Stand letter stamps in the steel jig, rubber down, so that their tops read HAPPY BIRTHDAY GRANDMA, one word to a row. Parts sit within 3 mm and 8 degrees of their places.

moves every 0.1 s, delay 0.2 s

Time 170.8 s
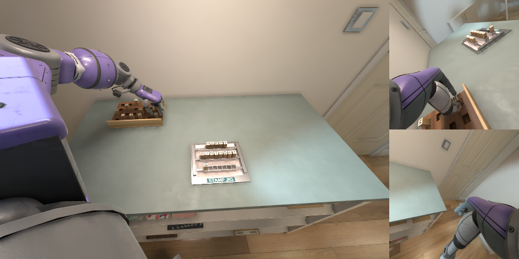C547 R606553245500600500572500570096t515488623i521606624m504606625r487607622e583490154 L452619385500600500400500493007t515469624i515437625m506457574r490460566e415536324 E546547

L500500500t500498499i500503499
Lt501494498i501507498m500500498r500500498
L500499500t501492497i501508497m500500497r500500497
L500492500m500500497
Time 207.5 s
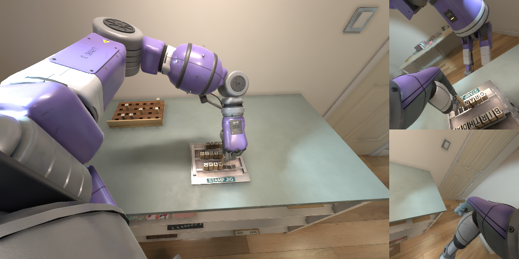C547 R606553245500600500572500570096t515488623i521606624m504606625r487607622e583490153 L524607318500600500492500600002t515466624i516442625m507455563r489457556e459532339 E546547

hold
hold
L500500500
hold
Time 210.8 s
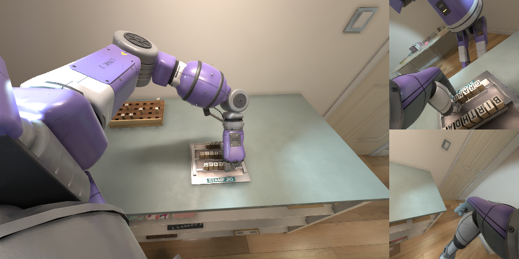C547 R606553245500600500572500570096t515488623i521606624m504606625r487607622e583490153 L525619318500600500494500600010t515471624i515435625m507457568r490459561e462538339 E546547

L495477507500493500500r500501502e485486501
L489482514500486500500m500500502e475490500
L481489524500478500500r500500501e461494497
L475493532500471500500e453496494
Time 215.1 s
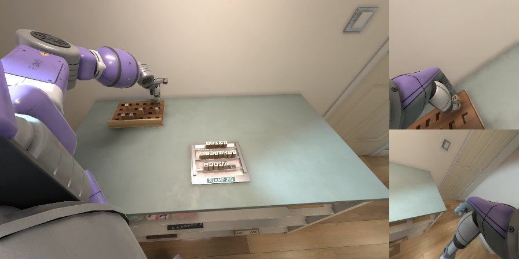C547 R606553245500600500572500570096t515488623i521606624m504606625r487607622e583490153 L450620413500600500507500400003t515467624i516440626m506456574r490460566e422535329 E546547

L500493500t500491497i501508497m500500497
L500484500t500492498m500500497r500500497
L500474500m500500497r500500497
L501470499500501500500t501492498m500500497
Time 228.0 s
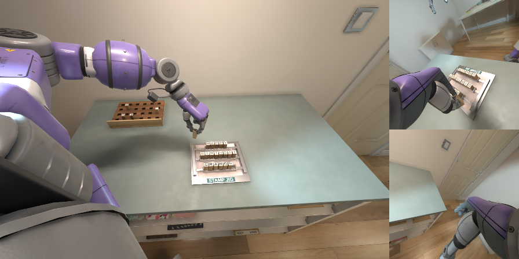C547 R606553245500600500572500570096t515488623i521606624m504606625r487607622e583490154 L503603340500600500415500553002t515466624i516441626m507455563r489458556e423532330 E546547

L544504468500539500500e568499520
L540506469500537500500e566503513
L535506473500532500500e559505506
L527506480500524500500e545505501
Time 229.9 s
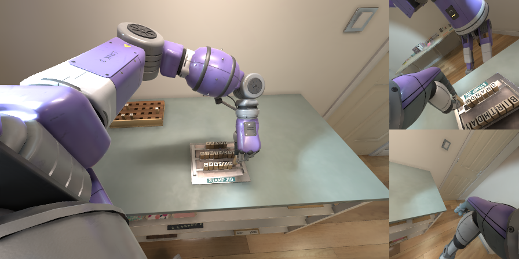C547 R606553245500600500572500570096t515488623i521606624m504606625r487607622e583490154 L533608319501600500494500600002t515466624i516441626m507455563r489458556e467534339 E546547

L500515500
L500513500
L500511500
L500509500
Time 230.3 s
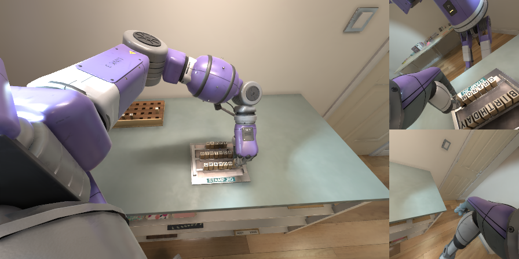C547 R606553245500600500572500570096t515488623i521606624m504606625r487607622e583490154 L533616319500600500494500600002t515466624i516441626m507455563r489458556e469538339 E546547

L500508500e504501500
L500506500
L500504500
L500502500
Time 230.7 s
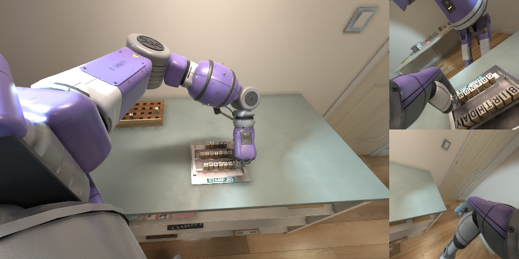C547 R606552245500600500572500570096t515488623i521606624m504606625r487607622e582490153 L533619319500600500494500600002t515466624i516441626m507455563r489458556e470539338 E546547

L500501500
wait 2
Lt500496499i501504499
Lt500499500i500500501
Lt500501500i500499500
Lt500502500i499499500
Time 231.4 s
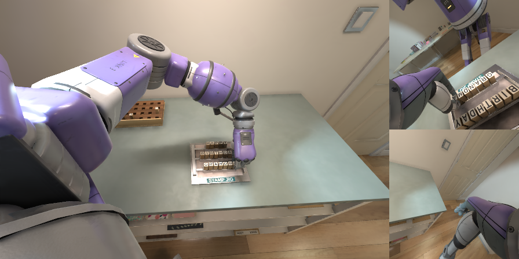C547 R606552245500600500572500570096t515488623i521606624m504606625r487607622e582490153 L533619319501600500494500600003t515466624i516441626m507455563r489458556e470539338 E546547

Lt500503500i499498499
Lt500503500i499497500
Lt500503500i499496500m500500501
Li500497500m500501505r500501505
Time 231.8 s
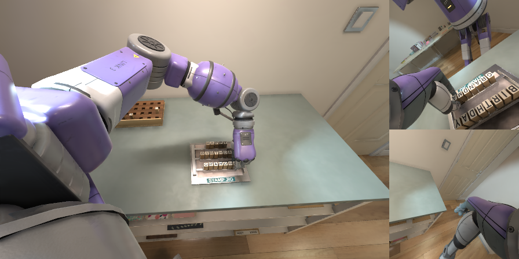C547 R606552245500600500572500570096t515488623i521606624m504606625r487607622e582490153 L533619319500600500494500600006t515468624i515439626m507455563r489458556e470539338 E546547

Lm500501504
Lm500501507r501501505
L500493500r501501505
L500482500m499500505r500501505
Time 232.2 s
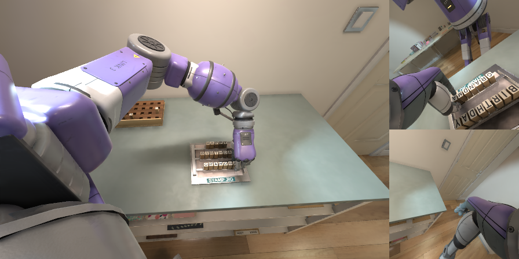C547 R606552245500600500572500570096t515488623i521606624m504606625r487607622e582490153 L533619319500600500494500600010t515471624i515435626m507456567r489459560e470539338 E546547

L500475501500499501500
L501474501500496501500m500500502r500500502
L504473502500491500500m500500502e490485501
L507470505500485500500e487483501
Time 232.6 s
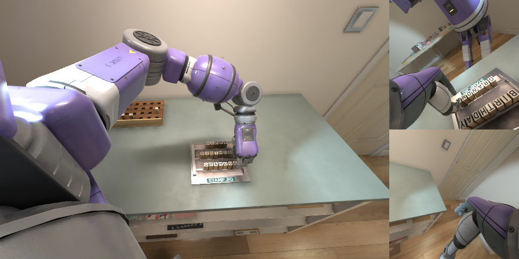C547 R606552245500600500572500570096t515488623i521606624m504606625r487607622e582490153 L533611319500600500492500600010t515471624i515435626m506457573r490460566e467535339 E546547

L509468507500480500500e485483501
L511470508500476500500e485485501
L511474507500478500500
L508481506499483500500
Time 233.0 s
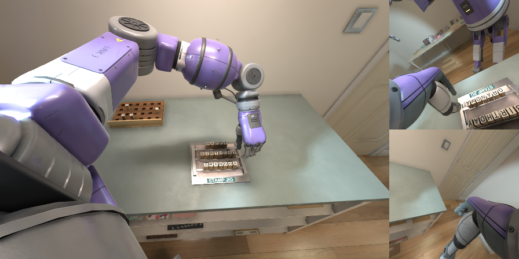C547 R607553245500600500572500570096t515488623i521606624m504606625r487607622e583490154 L536599321500600500468500595010t515471624i515435626m506457574r490460566e462529339 E546547

L505489504500489499500
L503495502500494500500
L501498501
hold
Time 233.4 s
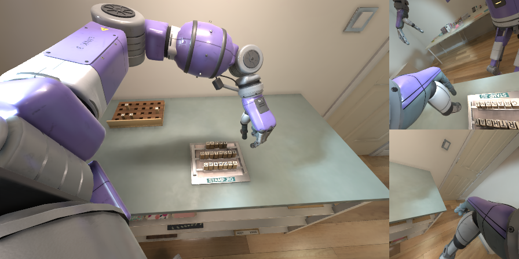C547 R606552245500600500572500570096t515488623i521606624m504606625r487607622e582490153 L539592324500600500448500586010t515471624i515435626m506457574r490460566e459526339 E546547

hold
L500500500
hold
hold
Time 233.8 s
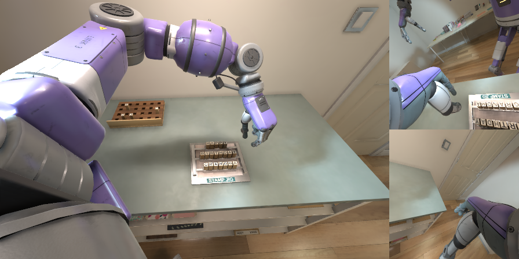C547 R606552245500600500572500570096t515488623i521606624m504606625r487607622e583490154 L540591324500600500447500585010t515471624i515435626m506457574r490460566e459526339 E546547

hold
hold
hold
hold
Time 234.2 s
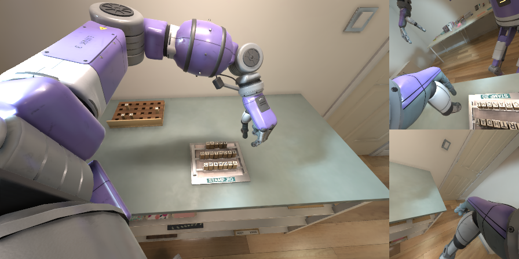C547 R606553245500600500572500570096t515488623i521606624m504606625r487607622e582490154 L540591324500600500447500585010t515471624i515435626m506457574r490460566e459526339 E546547

done
